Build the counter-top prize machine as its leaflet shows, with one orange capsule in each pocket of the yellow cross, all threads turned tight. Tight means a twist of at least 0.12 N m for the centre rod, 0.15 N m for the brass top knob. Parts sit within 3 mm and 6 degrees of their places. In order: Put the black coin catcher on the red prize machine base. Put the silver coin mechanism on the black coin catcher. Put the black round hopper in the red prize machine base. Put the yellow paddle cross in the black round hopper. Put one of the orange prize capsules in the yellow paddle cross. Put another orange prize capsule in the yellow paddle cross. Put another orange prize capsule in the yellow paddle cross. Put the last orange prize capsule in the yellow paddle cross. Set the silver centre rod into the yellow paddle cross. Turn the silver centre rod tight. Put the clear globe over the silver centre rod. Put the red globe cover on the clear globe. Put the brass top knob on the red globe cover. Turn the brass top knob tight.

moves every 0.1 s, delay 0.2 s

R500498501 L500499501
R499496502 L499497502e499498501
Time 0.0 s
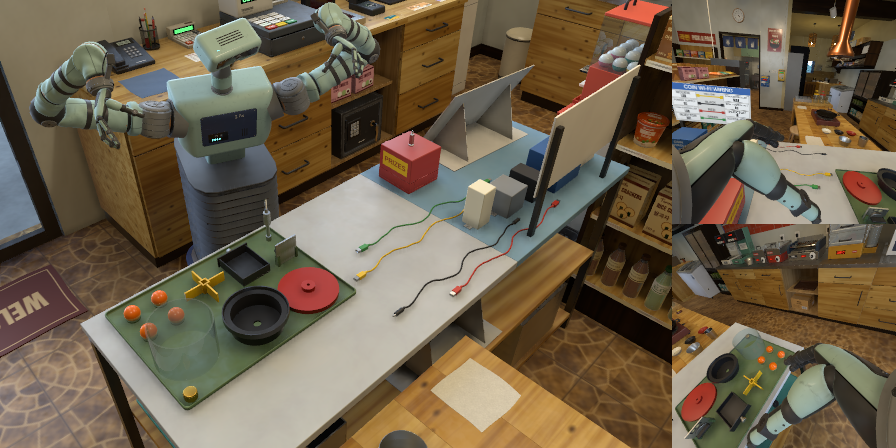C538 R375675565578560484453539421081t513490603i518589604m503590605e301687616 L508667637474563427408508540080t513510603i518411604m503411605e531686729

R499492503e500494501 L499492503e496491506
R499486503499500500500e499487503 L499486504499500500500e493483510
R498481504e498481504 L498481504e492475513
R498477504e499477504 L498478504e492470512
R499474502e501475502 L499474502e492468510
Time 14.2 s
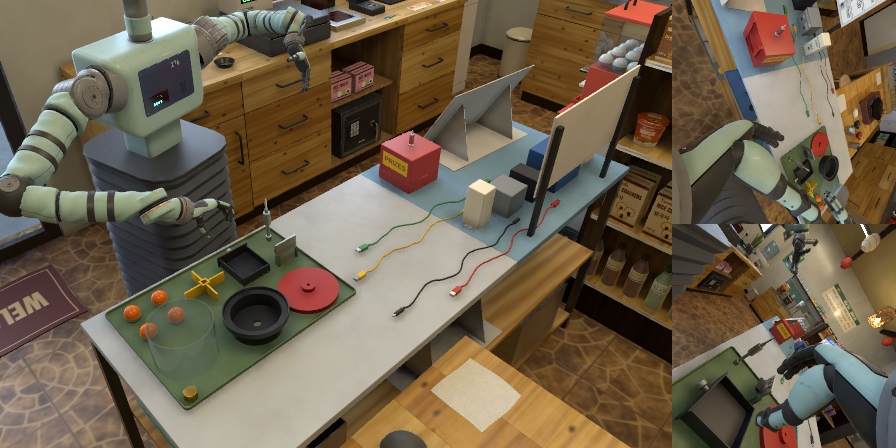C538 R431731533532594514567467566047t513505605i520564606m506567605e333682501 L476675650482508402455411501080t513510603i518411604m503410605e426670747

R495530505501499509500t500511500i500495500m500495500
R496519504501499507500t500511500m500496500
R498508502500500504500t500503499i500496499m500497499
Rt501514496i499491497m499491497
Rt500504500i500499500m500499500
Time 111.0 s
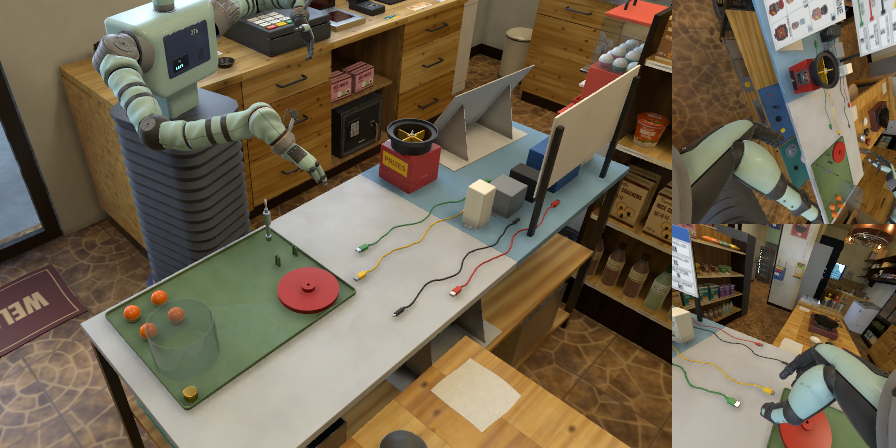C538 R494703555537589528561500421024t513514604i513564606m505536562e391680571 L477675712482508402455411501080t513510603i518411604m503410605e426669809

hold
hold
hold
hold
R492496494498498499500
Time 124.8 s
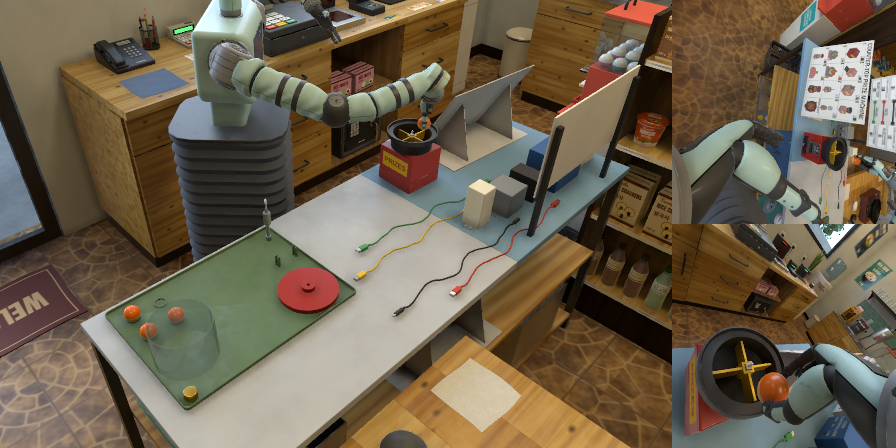C538 R574708645499600500520500598021t513516604i513562605m505538553e506672598 L502675748534508406461411478080t513510603i518411604m503410605e409669806

R500507505
hold
hold
Rt502509498i501491499
hold
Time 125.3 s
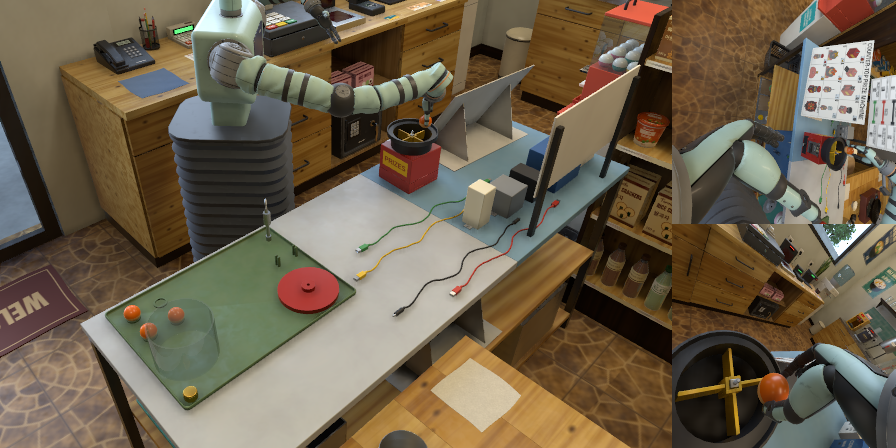C538 R576712652500600500516500599021t512516605i513562605m505538553e507673603 L502675748534508406461411478080t513510603i518411604m503410605e409669806

hold
hold
R499499498
hold
hold
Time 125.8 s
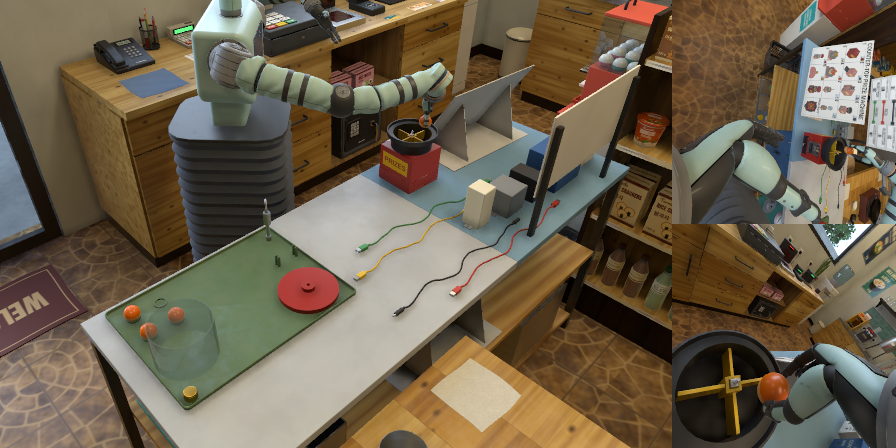C538 R576712652500600500517500599021t513516604i513562606m505538553e507673603 L502675748534508406461411478080t513510603i518411604m503410605e409669806

hold
R498498499
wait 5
R499503499
R500508499
R500513499
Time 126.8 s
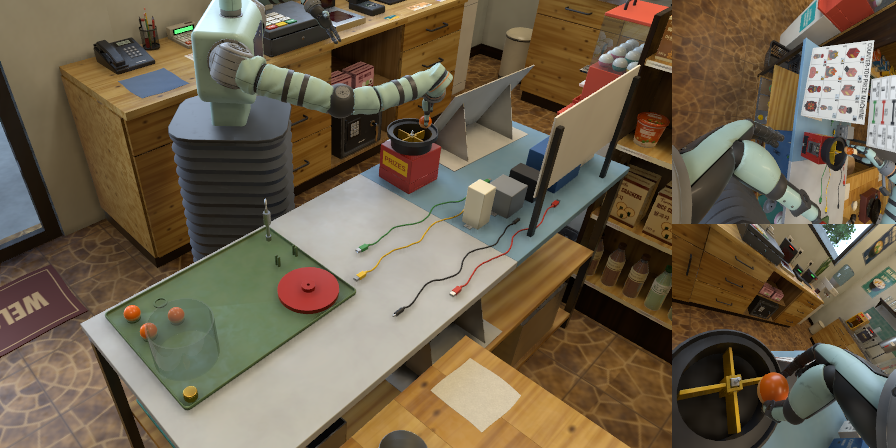C538 R576712652500600500517500599021t513516604i513562606m505538553e507673603 L502675748534508406461411478080t513510603i518411604m503410605e409669806

R500518499
R499520499499500500500
R499520499
R499517499
R498514499
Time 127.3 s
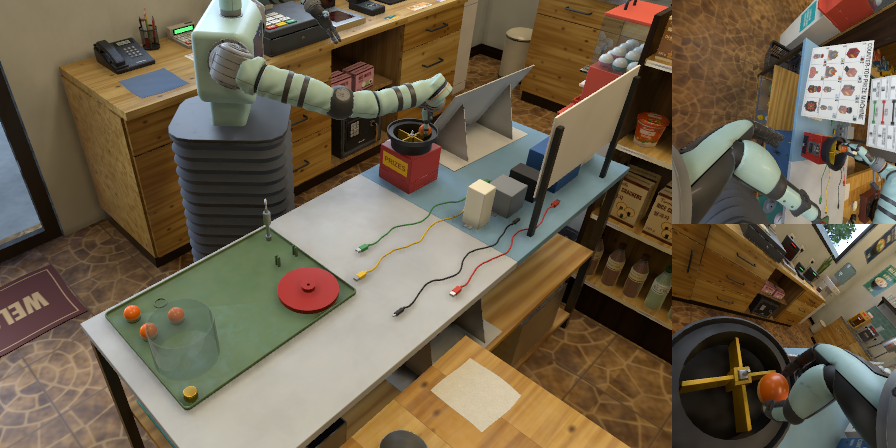C538 R576722652500600500516501599021t513516604i513562606m505538553e506676607 L502675748534508406461411478080t513510603i518411604m503410605e409669806

R498508499
R499503499
hold
hold
hold
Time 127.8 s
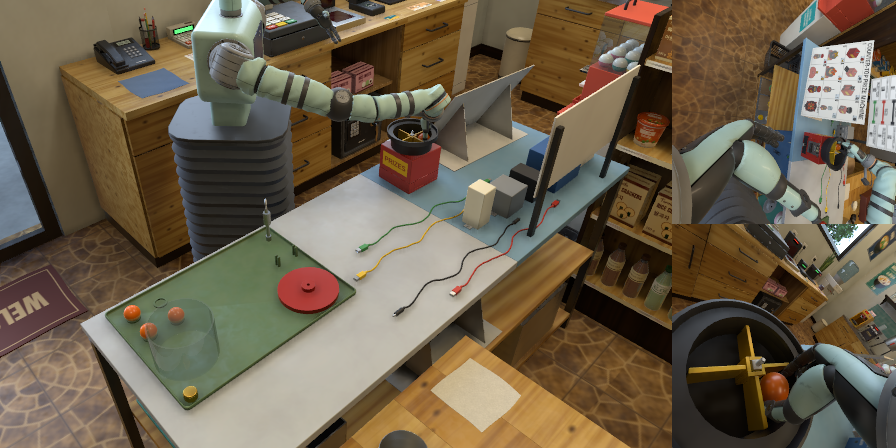C538 R576728652500600500516501599021t513516604i513562606m505538553e506678609 L501675748534508406461411478080t513510603i518411604m503410605e409669806

Rt500507499i500493499
Rt500502500i500498500
Rt500499500i500501500
Rt500499500i500501500
Rt500498500i500502500
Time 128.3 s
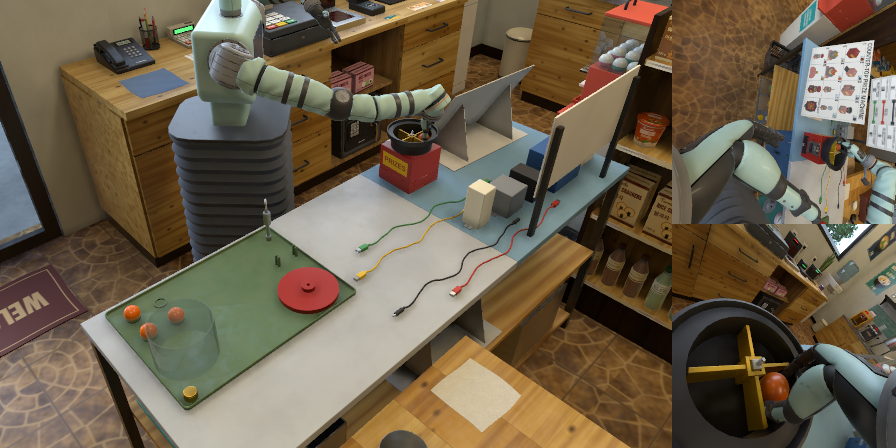C538 R576728652500600499516501599022t513516604i513563606m505538553e506678609 L502675748534508406461411478080t513510603i518411604m503410605e409669806

Rt500498500i500502500
Rt500497500i500503500
Rt501496500i501503500
Ri501503500
Ri501503500
Rt501496500
Ri500503500
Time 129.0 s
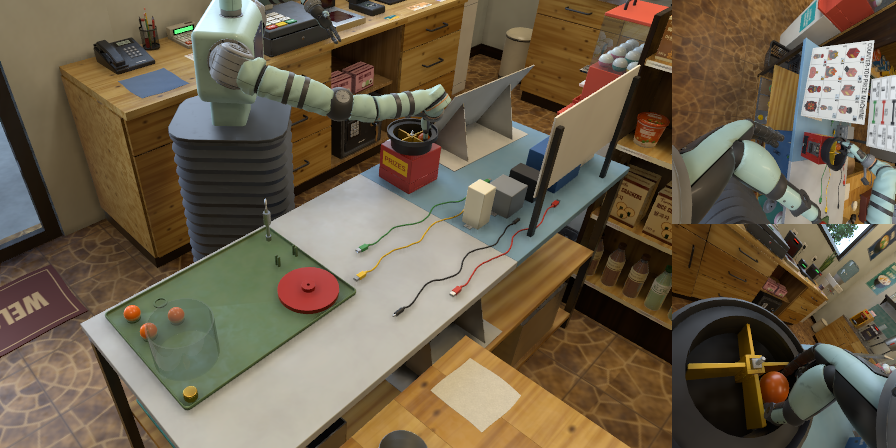C538 R577728652500600499516501599027t513513604i513566606m505538553e506678609 L502675748534508406461411478080t513510603i518411604m503410605e409669806

Rt501495500i500504500
hold
Rt501494500
R498498499
R497492499
R497484499501500500500
R497471499
R497461497501501499500t500502500i499499499m500498510
R494466490502507498500t500509500i500493499m500498508
R489478481504513497500t499503500i499499500m500499508e487506455
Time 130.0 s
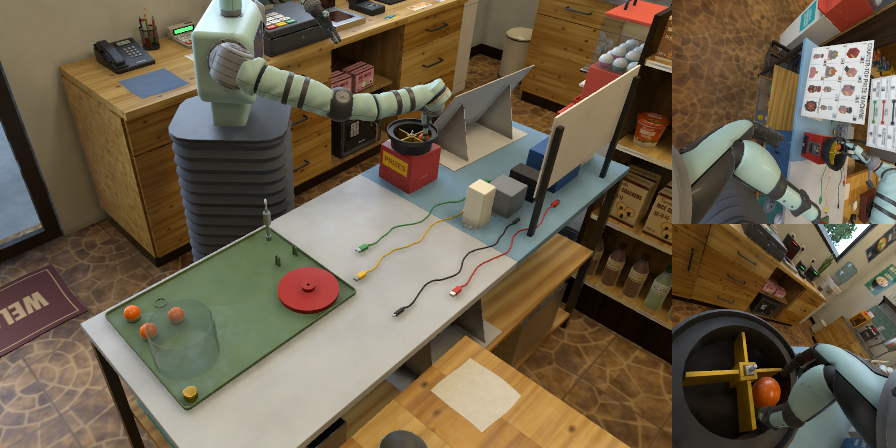C538 R576719652500600500517500599033t513508604i513569606m505538553e506675604 L502675748534508406461411478080t513510603i518411604m503410605e409669806

R486488475505516496500t500503500i500498500m500500503
R484494473505518496500t500498500i500501500
R484497473505518496500
R484498474505518497500
R483499474505518497500
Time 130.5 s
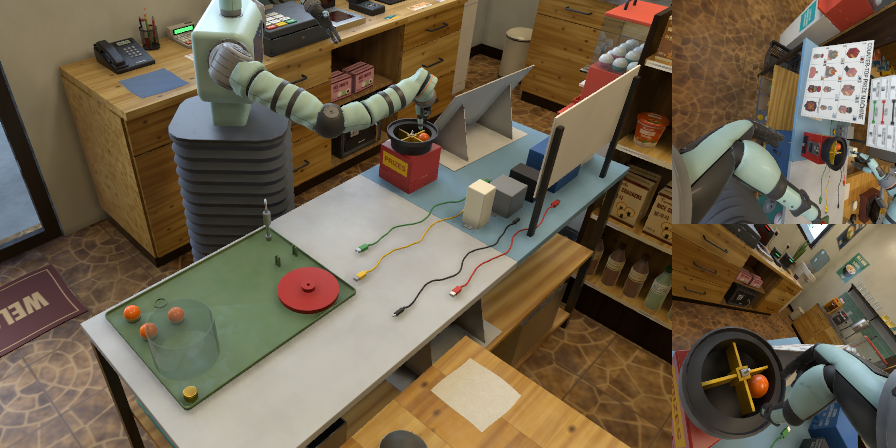C538 R570710641508600506543491590026t513513604i513566605m505536562e495681579 L502675748534508406461411478080t513510603i518411604m503410605e409669806

R483500474505517497500t500497500i500503500
R482501473505517497500t500494500i500506500
R482501472505518497500i500506500
R482501472505518498500
R481501472505517498500
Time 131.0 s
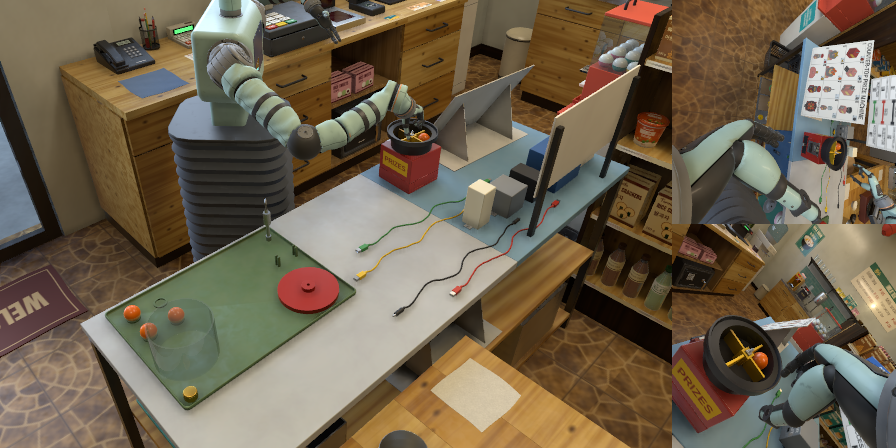C538 R562710627518598510570480569032t513508604i513570605m505536562e479684561 L502675748534508406461411478080t513510603i518411604m503410605e409669806

R480501471505518498500e467507482
R480502470504518498500
R479502470504518498500
R478502470504518498500
R478503469504518498500
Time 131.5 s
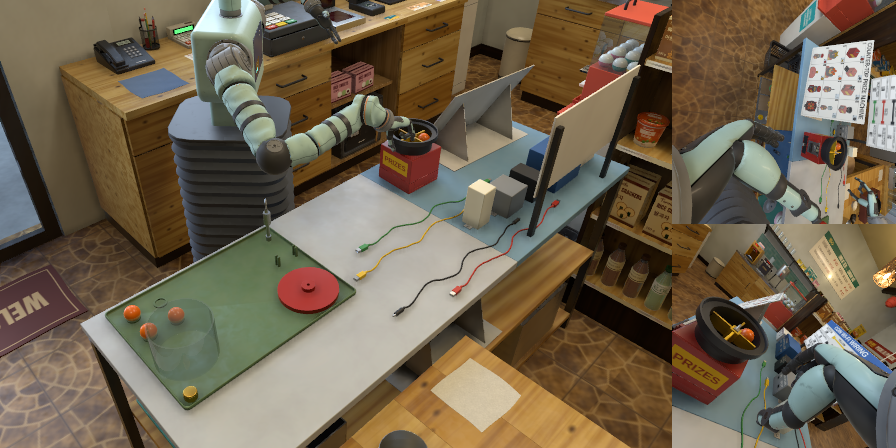C538 R552711610526596512588472539036t513506604i513573605m505536562e460687551 L502675748534508406461411478080t513510603i518411604m503410605e409669806

R477503468504518498500
R476503468504519499500
R475504467503519499500
R475504467503519499500
R474504466503519499500e463510502
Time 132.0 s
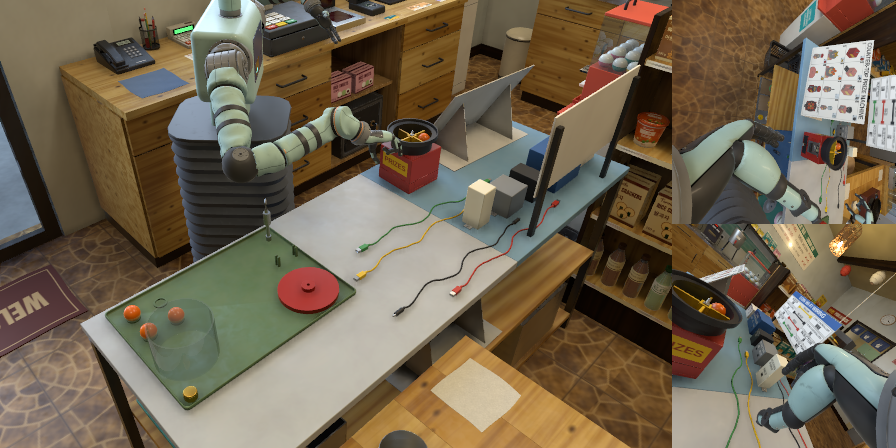C538 R539713593533594510594467504036t513506604i513573605m505536562e440689546 L501675748534508406461411478080t513510603i518411604m503410605e409669806

R473504466502519499500
R472505466502519499500
R470505465502519500500
R469505465502519500500
R468505465502520500500
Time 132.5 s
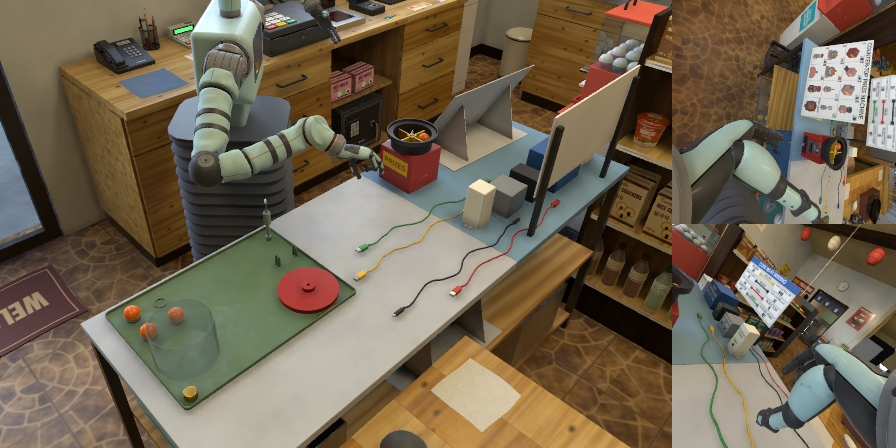C538 R525716574538593503589465469036t513506604i513573605m505536562e419693548 L501674748534508406461411478080t513510603i518411604m503410605e409670806

R467505465501520500500
R467506466501519500500
R466506467501519501500
R464506467501520501500
R463506468501520501500e473503518
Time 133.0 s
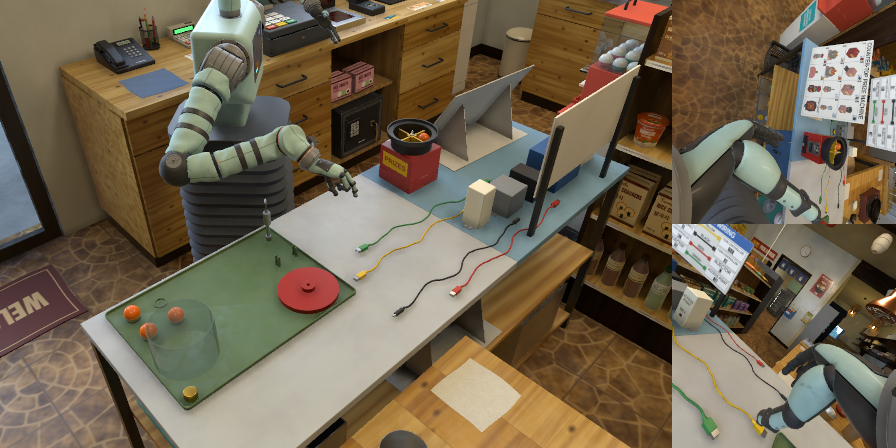C538 R507718555538592493572466439036t513506604i513573605m505536562e400696556 L501674748534508406461411478080t513510603i518411604m503410605e409670806

R463507468501520501500
R462507469502520502500
R462507471502519502500
R462507472502519502500e482503517
R461507473502520502500e485503516
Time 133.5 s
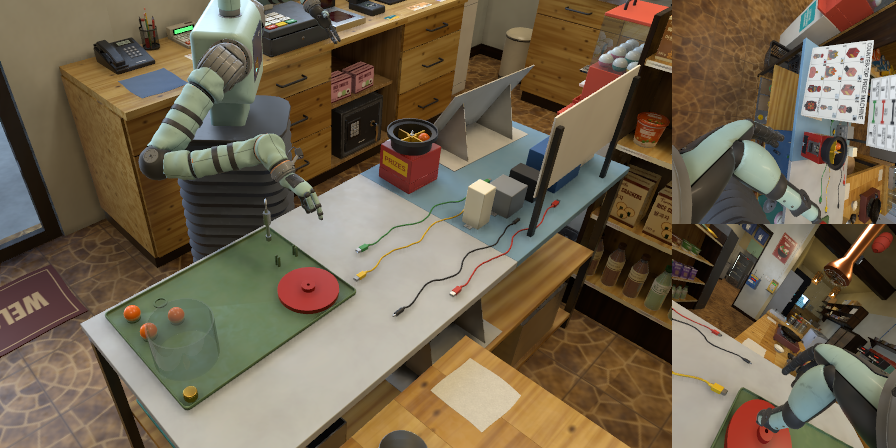C538 R486721537532593483545469416036t513506604i513573605m505536562e386698566 L501674748534508406461411478080t513510603i518411604m503410605e409669806

R462507475502520502500e487504516
R462508477503519502500e490505516
R462509477504519502500e492505514
R463509478504519501500e494506513
R464508480504519501500e497506511
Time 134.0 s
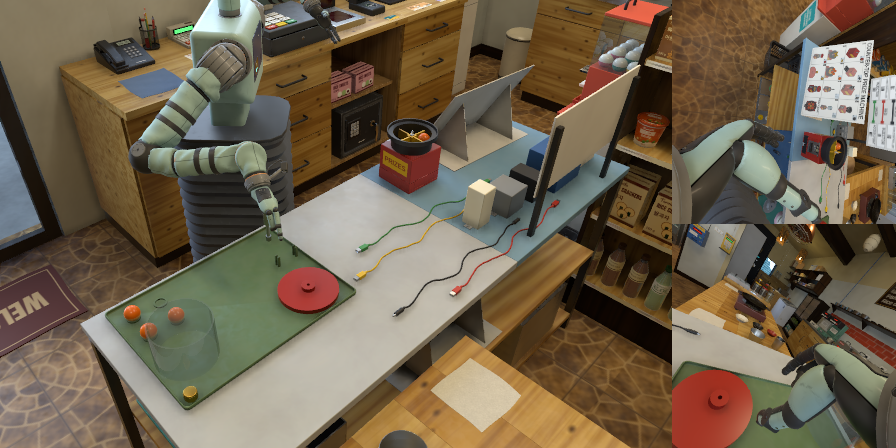C538 R465725523524595477513474404036t513506604i513573605m505536562e379699574 L501674748534508406461411478080t513510603i518411604m503410605e409669806

R464508481505519502500e499507509
R465509482505519502500e501507507
R466509483505519501500e502507506
R467509484505519501500e504507504
R468509485506519501500e506508502
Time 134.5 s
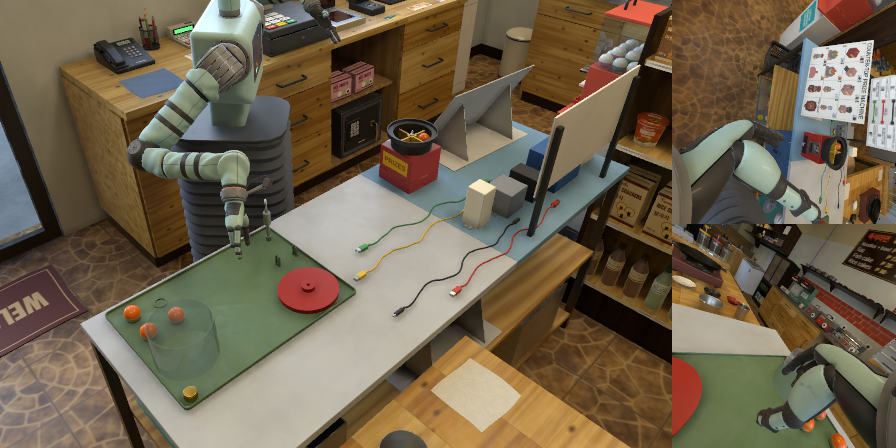C538 R445728512515596478479481404036t513506604i513573605m505536562e377701578 L501674748534508406461411478080t513510603i518411604m503410605e409669806

R469510486506519501500e507508501
R470511487506519502500
R470511487506518501500
R471511488507518501500
R472511488507518501500
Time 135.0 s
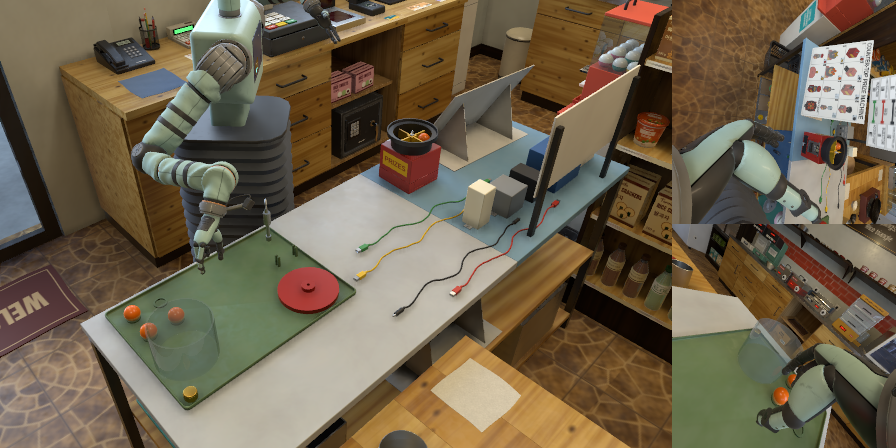C538 R427733504507598483446490416036t513506604i513573605m505536562e381705579 L501674748534508406461411478080t513510603i518411604m503410605e409669806

R473512489507518501500e512504492
R474514490507518502500e512503491
R475516490507518502500e513504490
R478517491506516502500
R484517495505511501500
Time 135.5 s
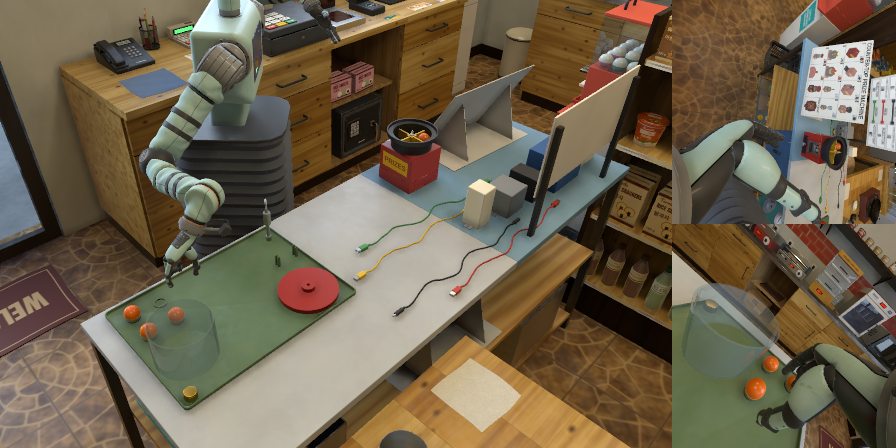C538 R411739497502600494421497439036t513506604i513573605m505536562e387707574 L501674748534508406461411478080t513510603i518411604m503410605e409669806

R491514497503507501500
R497508499502504501500
R500503501
hold
hold
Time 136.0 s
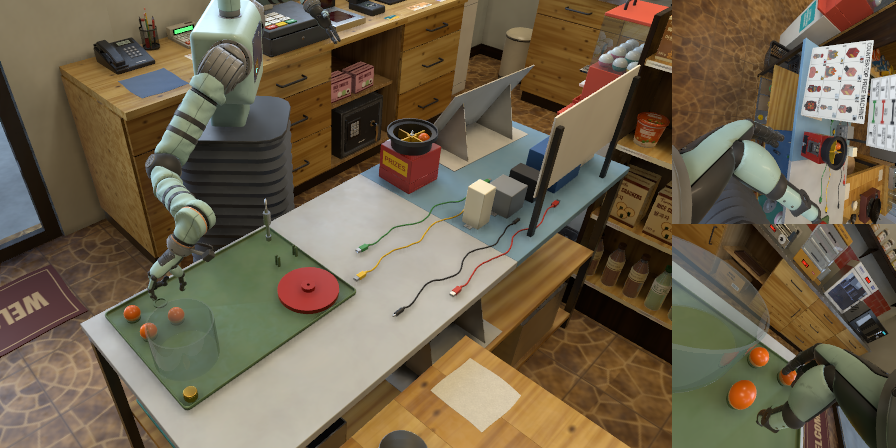C538 R404746494500600500412500452036t513506604i513573605m505536562e390708572 L501674748534508406461411478080t513510603i518411604m503410605e409670806

hold
hold
R502499500
R503499501
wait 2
R501499500
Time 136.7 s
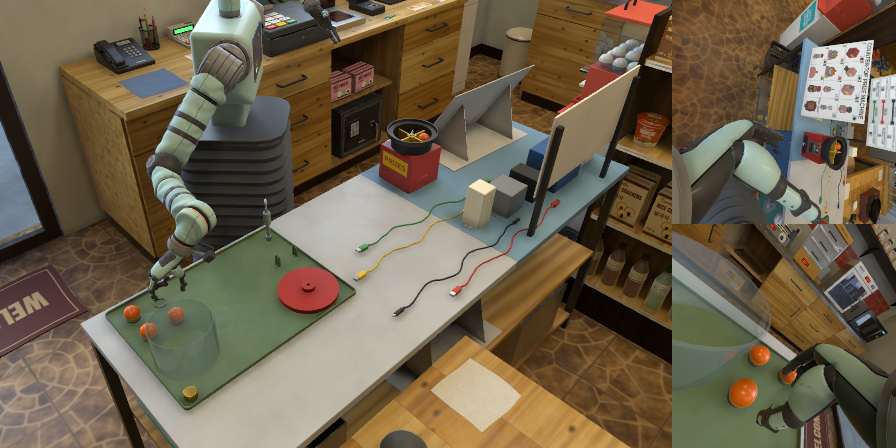C538 R404747495500600500412500452036t513506604i513573605m505536562e390708572 L501674748534508406461411478080t513510603i518411604m503410605e409670806

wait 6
R502504497
R504510494
R505516493
R505521492499500499500
R504520495
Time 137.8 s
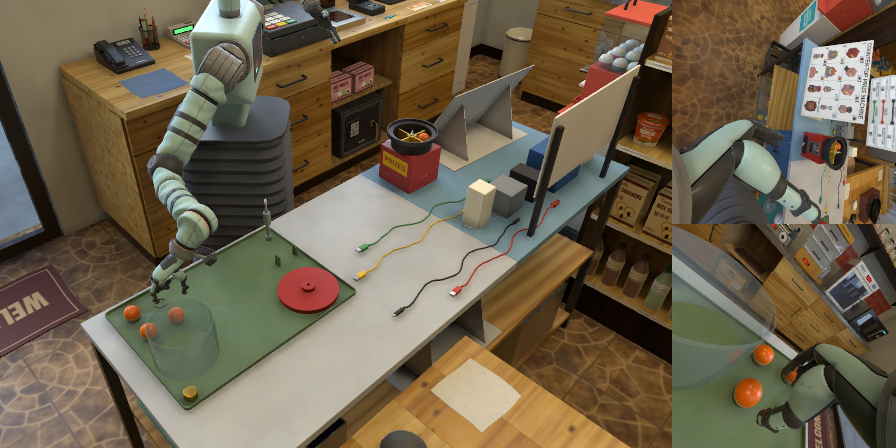C538 R405750493500600500412500452036t513506604i513573605m505536562e392708571 L501674748534508406461411478080t513510603i518411604m503410605e409670806

R502517498
R500511500
R500506501
hold
hold
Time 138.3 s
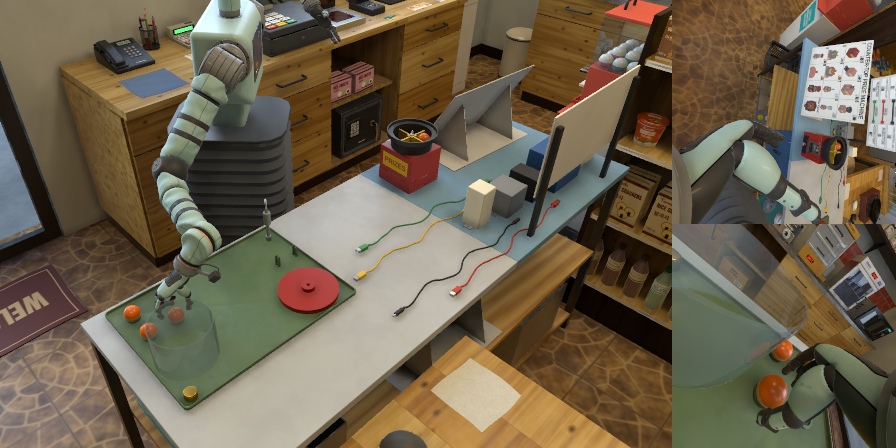C538 R406760491500600499412500452036t513506604i513573605m505536562e394709570 L501674748534508406461411478080t513510603i518411604m503410605e409670806

R500499500t500504500i500496500
Rt500506500i500494500
Rt500506500
Rt500505500i500495500
Rt500504500i500495500
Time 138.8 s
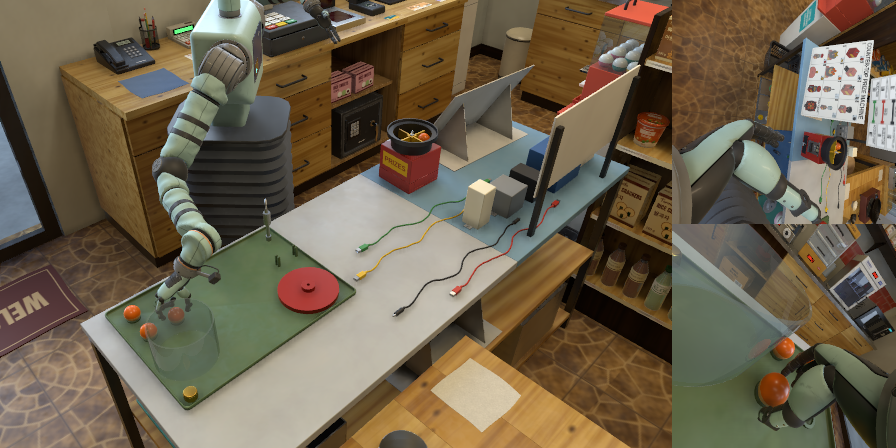C538 R406761491500600499412500452029t513511604i513568605m505536562e394709570 L501674748534508406461411478080t513510603i518411604m503410605e409670806

Rt500504500i500495500
Rt500504500i500496500
Rt500504500i500498500
Rt500502500i500497500
Rt500506499i501493499m500500498
Rt500507499i501492499m500500497
Rt500508499i501491499
Rm500500497
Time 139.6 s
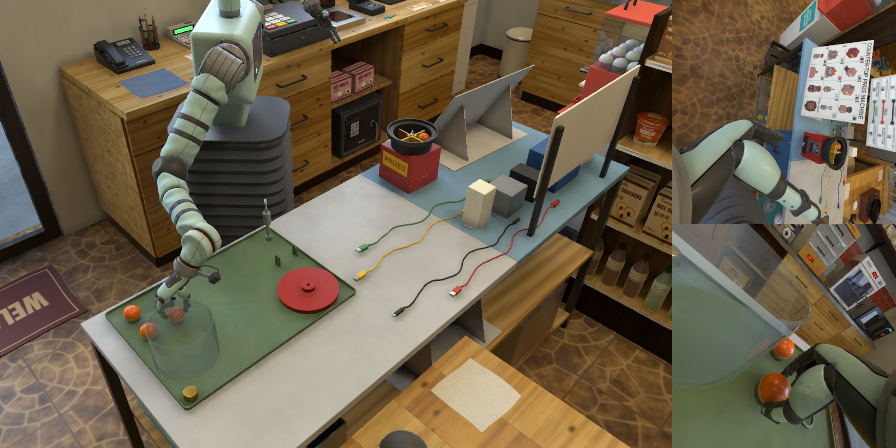C538 R406760491500600499412500452021t513516604i513562605m505536561e394709570 L501674748534508406461411478080t513510603i518411604m503410605e409670806

hold
Rt501508499m500500497
R501498500
R501496500
R501492500m500500497
R501480500e495495499
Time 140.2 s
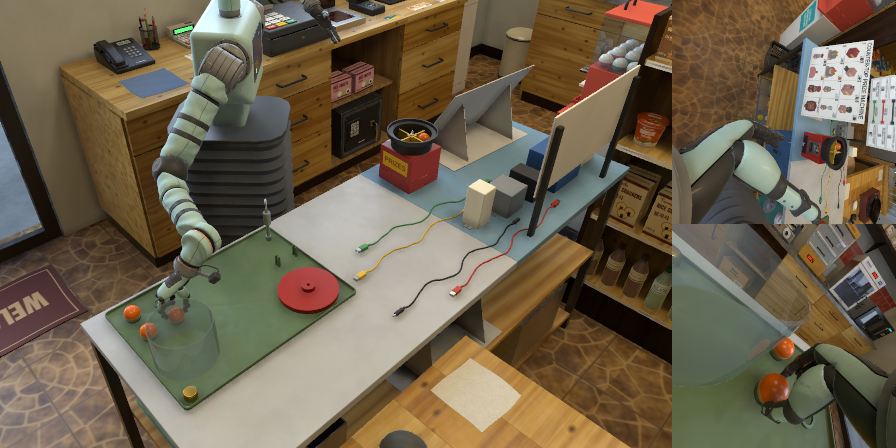C538 R406760491501600499412500452021t513515604i513561606m505536556e394709570 L501674748534508406461411478080t513510603i518411604m503410605e409670806

R501468500
R500460500
R501458501501499500500m500501499
R507463503501495500500
R514471506500491501500e497497500
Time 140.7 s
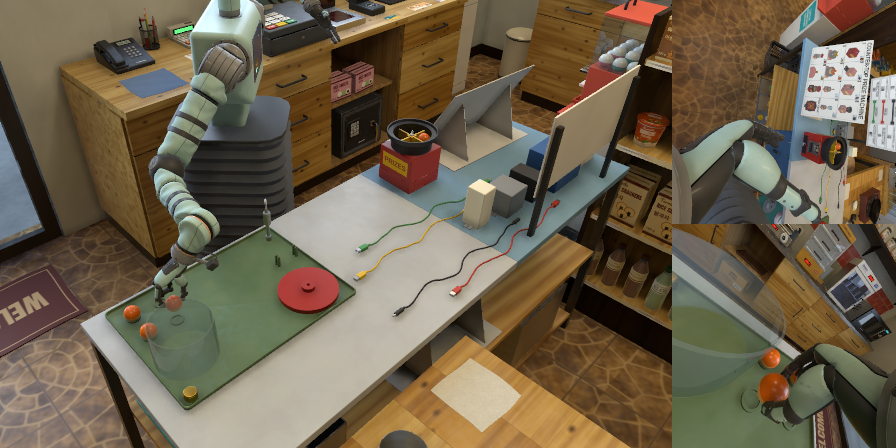C538 R406745491501600499412500452021t513515604i513561606m505536554e393707569 L501674748534508406461411478080t513510603i518411604m503410605e409669806

R522480509500486501500
R527487511500483500500
R529491513501482500500
R531491514501481500500
R533491514500481500500
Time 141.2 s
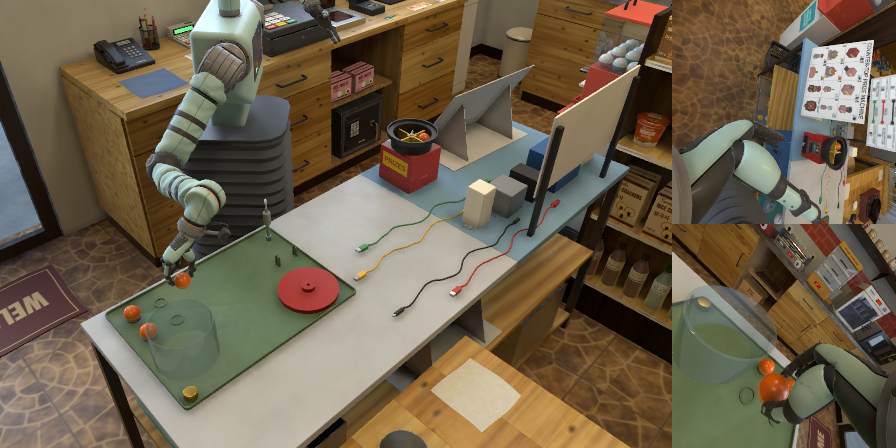C538 R417733496500600499426500433021t513516604i513561606m505537553e390706571 L501674748534508406461411478080t513510603i518411604m503410605e409669806

R534492515501481500500e497498499
R535491516501481500500e498497498
R536491517500481499500e501499498
R538491518501481499500e504499496
R539491520501481500500e507500494
